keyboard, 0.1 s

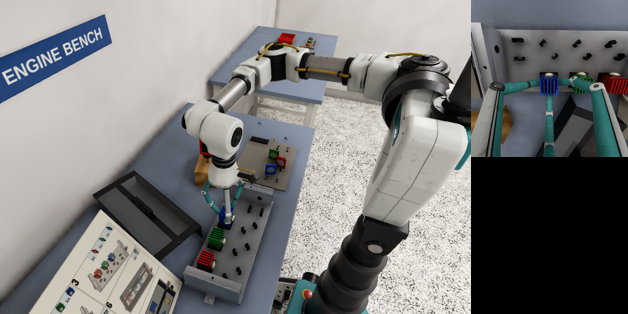R -20 688 535, 0 100 -1, -75 0 -66, 31, tips 0 -26 199, 22 11 199, -13 7 197. Base. Camera 741, 1 66 75, 100 -2 0

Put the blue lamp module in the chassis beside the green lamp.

> f2 x15
